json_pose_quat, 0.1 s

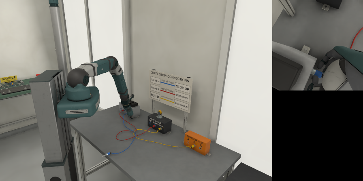R 357 551 854, -8 77 -63, 36 -57 -74, 13, tips 18 27 106, 17 67 108, 6 44 72. Base. Camera 276 -1020 1625, 9 94 -33, 100 -10 -1
{"arm": {"position": [0.357, 0.551, 0.854], "rotation": [0.425, -0.886, -0.181, -0.043], "gripper": 0.013, "thumb": [0.018, 0.027, 0.106], "index": [0.017, 0.067, 0.108], "middle": [0.006, 0.044, 0.072]}, "base": [0.000, 0.000, 0.000]}

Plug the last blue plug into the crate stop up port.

{"arm": {"position": [0.355, 0.549, 0.854], "gripper": 0.012, "thumb": [0.018, 0.028, 0.106], "middle": [0.006, 0.044, 0.074]}}
